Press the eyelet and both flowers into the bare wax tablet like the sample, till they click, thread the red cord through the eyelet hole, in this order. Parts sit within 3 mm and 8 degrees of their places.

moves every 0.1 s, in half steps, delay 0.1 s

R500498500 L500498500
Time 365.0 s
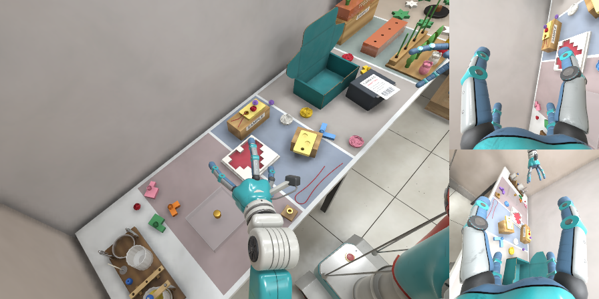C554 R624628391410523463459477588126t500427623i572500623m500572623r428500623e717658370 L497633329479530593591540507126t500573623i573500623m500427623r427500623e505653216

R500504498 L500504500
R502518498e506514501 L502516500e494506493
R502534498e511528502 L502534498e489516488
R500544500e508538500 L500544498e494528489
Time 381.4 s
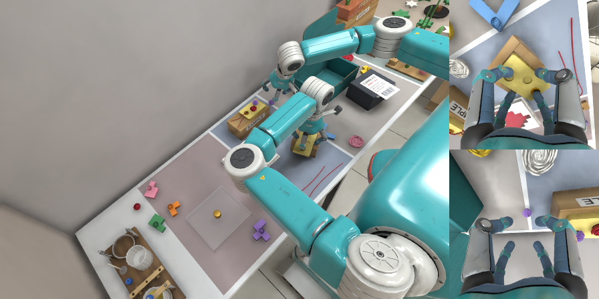C554 R530681440485594532404479517052t500467623i533500623m500533623r467500623e610628428 L550686381500600500587500450050t500532623i532500623m500468623r468500623e499636329

L502528498
L502530498500500500500r499500502
hold
Lr500500504
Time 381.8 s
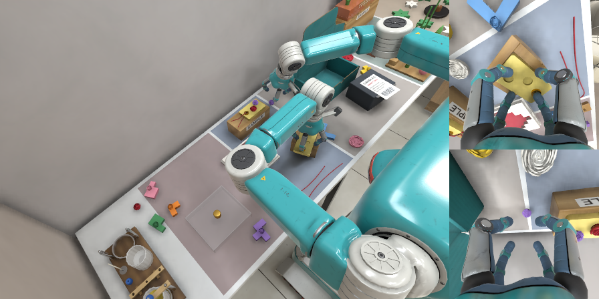C554 R530681440485594532404479517052t500467623i533500623m500533623r467500623e610628428 L550686381500600500587500450050t500532623i532500622m500468623r468500620e499636329

hold
Lr499500505
hold
Li499500502r499500506
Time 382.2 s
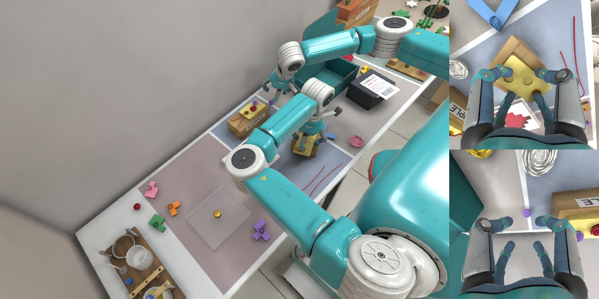C554 R530681440485594532404479517052t500467623i533500623m500533623r467500623e610628428 L550686381499600500587500450050t500532623i532500622m500468623r468500621e500636329

L502526498496500501500
L504522499485500507500
L504520501478500511500
L504516501478500511500
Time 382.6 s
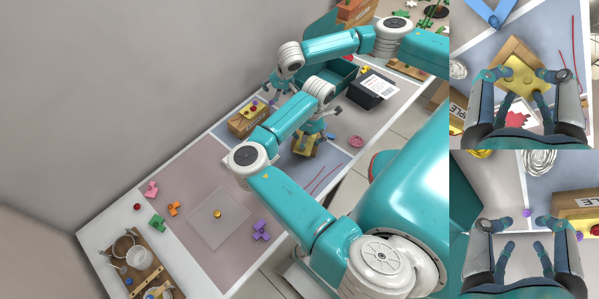C554 R530681440485594532404479517052t500467623i533500623m500533623r467500623e610628428 L550686382495600493586501450050t500532623i530500622m500468623r468500625e504634333

L503512497482500510500
Li504500504r502500499
Li506500504r501500497
Li508500505r501500497
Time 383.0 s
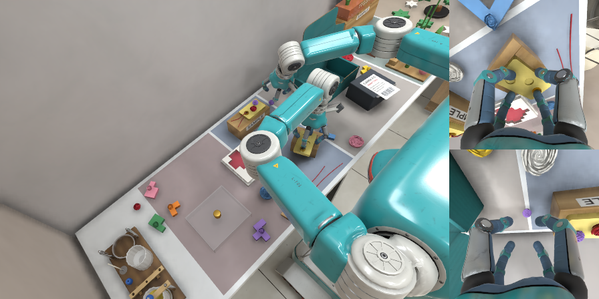C554 R530681440485594532404479517052t500467623i533500623m500533623r467500623e610628428 L551686383491598485586501450050t500532623i525500621m500468623r468500626e508633336

Li511500505
Li512500505
R498502502t500508500i491500500m500491500r509500500 L496500493500500498500t500501500i515500505m500499500r499500499
R493512508t500504499i493500498m500493498r507500498 L496480491509500494500i517500505r499500500
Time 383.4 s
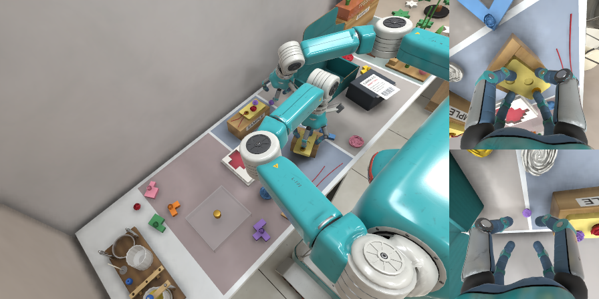C554 R530681440485594532404479517052t500467623i533500623m500533623r467500623e610628428 L551686383491598485586500450050t500532623i525500622m500468623r468500623e508633336

R492524510t500518493i474500489m500474489r526500489 L479472498517498492500i516500504r499500500
R493534508t500504500i495500500m500495500r505500500 L450476513518496496500i504500500
R493540506 L424484516518492500500i495500498
R495542505t500498504i506500505m500506505r494500505 L407490504521488502500i493500497
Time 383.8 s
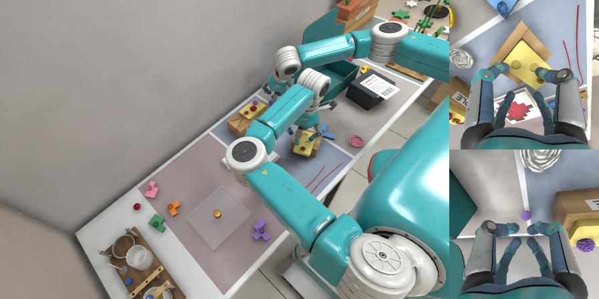C554 R528689443485594532404479517028t500478622i519500621m500519621r481500621e608632426 L540681385495600499588504453052t500533623i539500625m500468623r468500623e497631329

R498540500t500509496i487500494m500487494r513500494 L398492491521486504500i494500498
R502534498t500523487i468500479m500468479r532500479 L398494483524484505500
R502526500t500499501i503500501m500503501r497500501 L399494479524480505500
R502518500i513500506m500513506r487500506 L398496475521478504500
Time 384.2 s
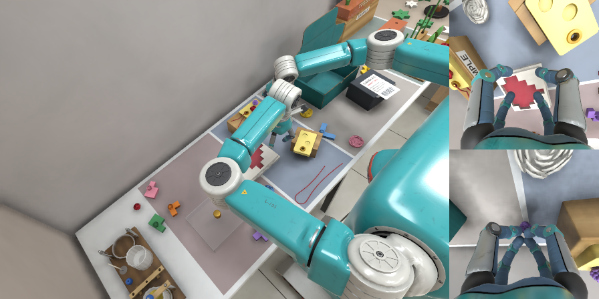C554 R527696443485594532404479517003t500491616i506500615m500507615r494500615e607636425 L521680383492599513592512463052t500533623i533500623m500467623r468500623e486631318

R500510498 L400498474519478502500
L402498472517478503500
L404496471513476503500
L402498470511474502500
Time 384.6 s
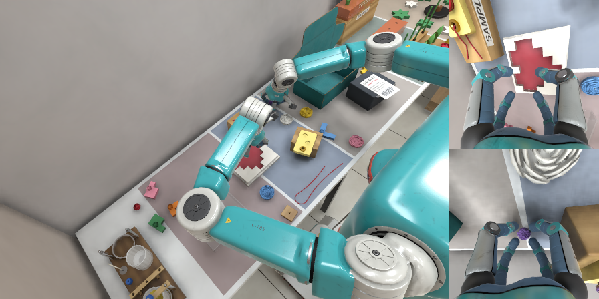C554 R527699443485594532404479517029t500479623i521500623m500521623r479500623e607638424 L498680377487596525597518482052t500533623i533500623m500467623r468500623e475631300

L403500470508474500500
L403498468506474501500
L403500466504474499500
L405500465504472499500
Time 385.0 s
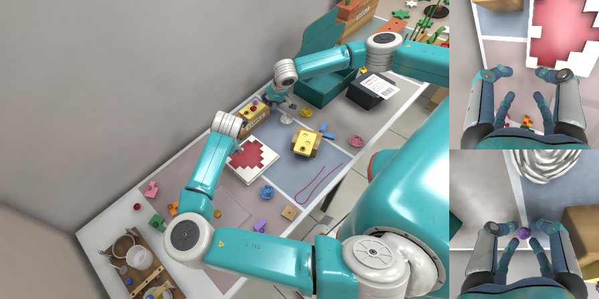C554 R527698443485594532404479517030t500478623i521500623m500521623r479500623e607637424 L473680370481594527598518505052t500533623i533500623m500467623r468500623e470630284

L405500465502472500500
L405500465498474500500
L406502463498474500500
L408502462498474500500
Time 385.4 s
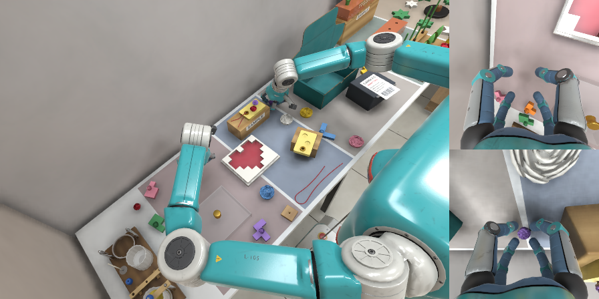C554 R527698443485594532404479517030t500478623i521500623m500521623r479500623e607637424 L452681362476595522595518525052t500533623i533500623m500467623r468500623e468629277

L406502461497474503500
L407502458497476503500
L409504458497478503500
L409506456497478505500
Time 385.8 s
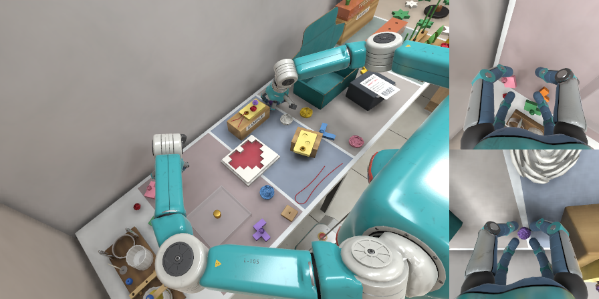C554 R527698443485594532404479517030t500478623i521500623m500521623r479500623e607637424 L433682354472595516589520540052t500533623i533500623m500467623r468500623e468628276

L410508454499480504500
L411510449499482504500
L421514445499486504500
L433516445499490504500
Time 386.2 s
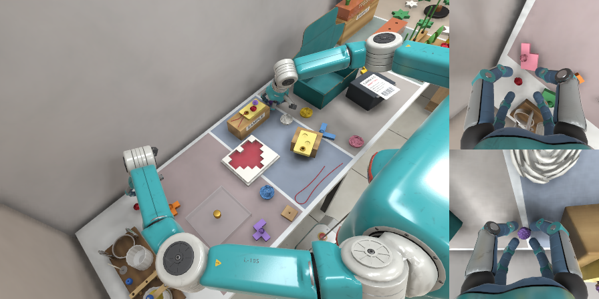C554 R527698443485594532404479517030t500478623i521500623m500521623r479500623e607637424 L411685342467594509581523553052t500533623i533500623m500467623r468500623e468629276

L450518449498494502500
L474518456
L491512469
L499502486498500502500
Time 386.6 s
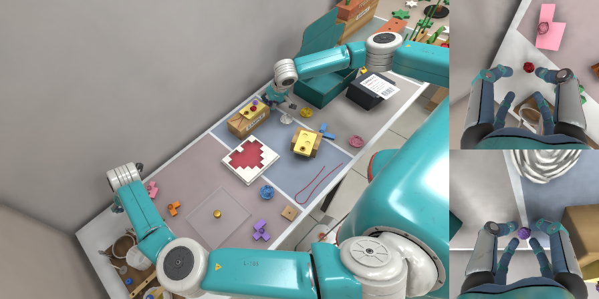C554 R527698443485594532404479517030t500478623i521500623m500521623r479500623e607637424 L404690333466594508580524555052t500533623i533500623m500467623r468500623e468631273

hold
L502496502500500500500
hold
hold
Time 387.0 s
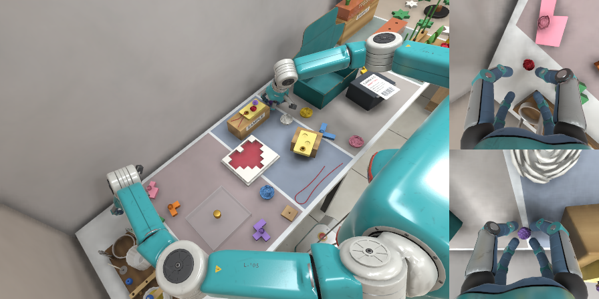C554 R527698443485594532404479517030t500478623i521500623m500521623r479500623e607637424 L404690333466594507580525555052t500533623i533500623m500467623r468500623e468631273

hold
R502500500t500505500i497500501m500497501r503500501
R502502500t500506500i496500501m500496501r504500501 L500498498
R502502500i495500500m500495500r505500500
Rt500506500i494500500m500494500r506500500
Rt500505500i494500500m500499500r501500500
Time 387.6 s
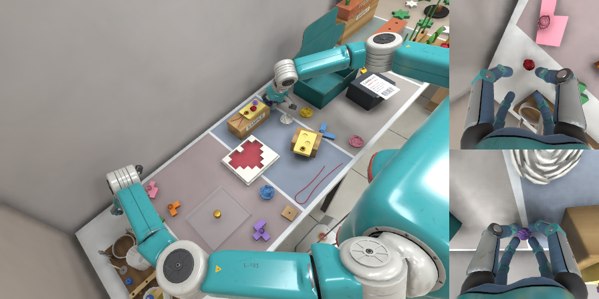C554 R527699443485594532404479517022t500483623i518500623m500519624r481500624e607638424 L404690332466594507580525555052t500533623i533500623m500467623r468500623e468631273

Rt500506500i495500500
Rt500500499i494500500m500499499
Rt500503498i497500498m500494498r506500498
R502498498t500506496i492500495m500488495r511500495
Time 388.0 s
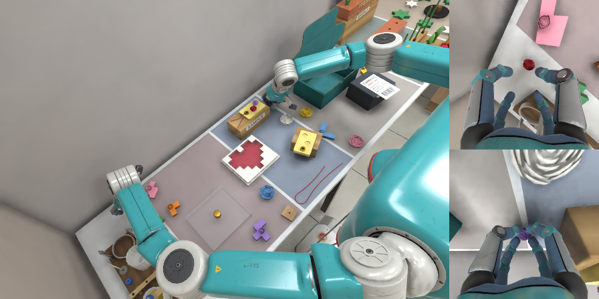C554 R527699443485594532404479517019t500486624i513500624m500519624r481500624e607638424 L404690332466594507580525555052t500533623i533500623m500467623r468500623e468631273

R502486498500502498500t500510495i488500493m500484493r516500493
R500470498500500500500t500510495i487500493m500484492r517500492
R491444494497496503500t500507497i490500495m500487494r513500494
R485420487493492506500t500502500i496500498m500497499r503500499
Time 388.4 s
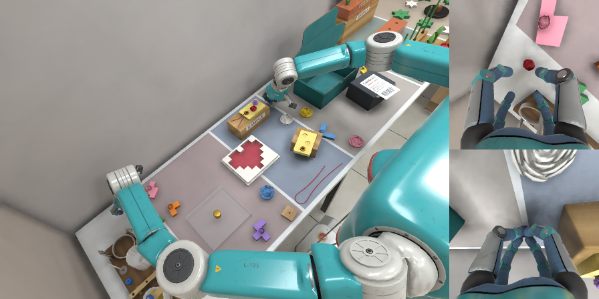C554 R527695443485594532404479517001t500493620i507500620m500508619r492500620e607635425 L404690333466594507580525555052t500533623i533500623m500467623r468500623e468631273

R480406476492486510500t500503499i495500497m500496498r504500498e503456512
R486420474493486508500t500500502i500500503m500502503r499500503e508460510
R495458485497492505500t500501502m500501503
R499490496t500502502i499500502r500500502
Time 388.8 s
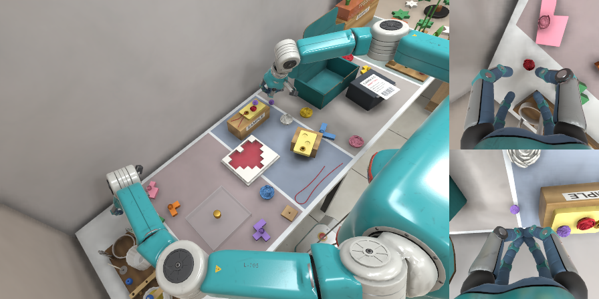C554 R523679439478594525404475510002t500493621i507500621m500508620r491500621e608628426 L404690332466594507580525555052t500533623i533500623m500467623r468500623e468631273

Rt500504500i495500500m500497501r504500501
R502498498t500494499i506500499m500505500r495500500
R506500499502504498500t500485499i514500499m500513500r487500500
R507504505503506497500
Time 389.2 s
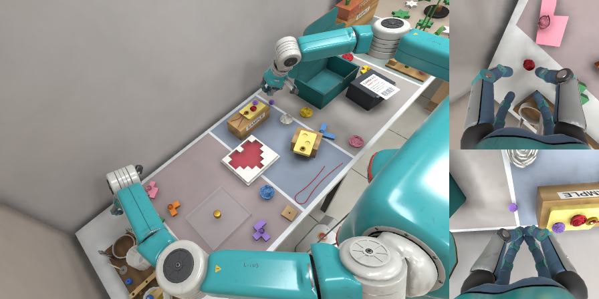C554 R523678438477594525404474509004t500492624i508500624m500510623r491500624e608628427 L404690333466594507580525555052t500533623i533500623m500467623r468500623e468631273

R508506507
R510512508502502498500
R515522511503506495500
R513534514505508495500
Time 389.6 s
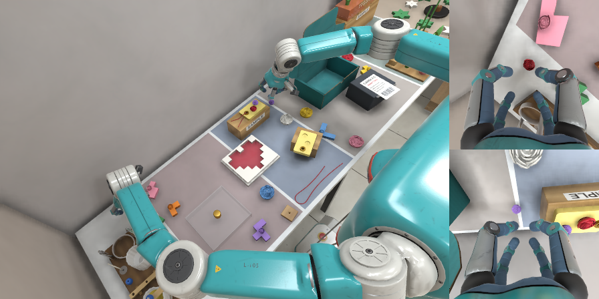C554 R525680440480594527404476512030t500478623i521500623m500522623r479500623e608628427 L404690333466594507580525555052t500533623i533500623m500467623r468500623e468631273

R511540512505508495500
R506542509505506495500
R504542507
R501540504500502500500
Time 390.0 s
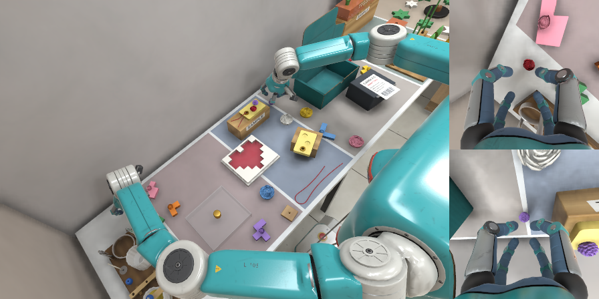C554 R527689443485594531404479516031t500478623i522500623m500522623r478500623e607633425 L404690333466594507580525555052t500533623i533500623m500467623r468500623e468631273

R501536504
R500530502
R500522500
R500512500
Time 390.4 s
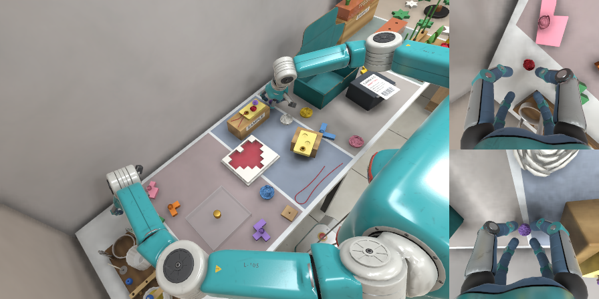C554 R527698444486594531404480517031t500478623i522500623m500522623r478500623e606637424 L404690333466594507580525555052t500533623i533500623m500467623r468500623e468631273

hold
Ri502500501
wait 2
R502502500t500504501i497500501m500495500r506500500
R503500497
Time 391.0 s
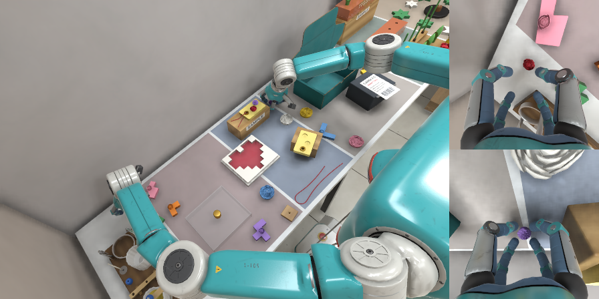C554 R527699444486594532404479517031t500478623i521500622m500522623r478500623e606638423 L404690332466594507580525555052t500533623i533500623m500467623r468500623e468631273

Rt500504500i497500501m500495500
Rt500505500i496500501m500495500r506500500
Rt500505500i496500501m500497500r504500500
Rt500505500i501500500m500500499r501500499
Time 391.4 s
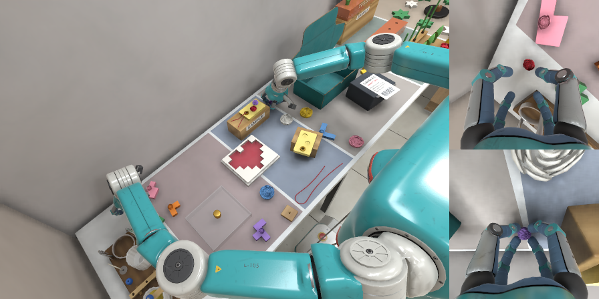C554 R527699444486594532404480517021t500484623i516500623m500518624r483500624e606638423 L404690332466594507580525555052t500533623i533500623m500467623r468500623e468631273

Rt500502498i496500498m500494497r507500497
Rt500505496i491500495m500489495r512500494
Rt500508495i486500493m500484492r516500492
Rm500485493
